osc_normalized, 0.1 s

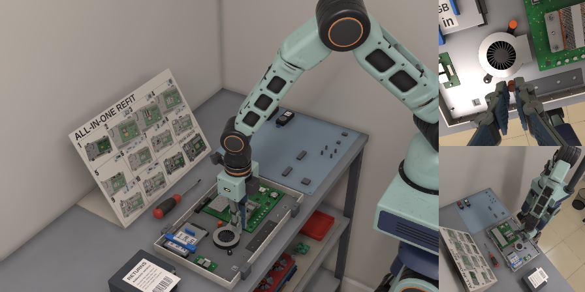R 411 237 83, 0 -1 -100, 0 -100 1, 10. Base. Camera -136 1072 1077, 47 -65 -60, -83 -56 -3

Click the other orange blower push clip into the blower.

[0.012, 0.069, -0.045, 0.000, 0.000, 0.000, 1.00, 0.000, 0.000, 0.000]
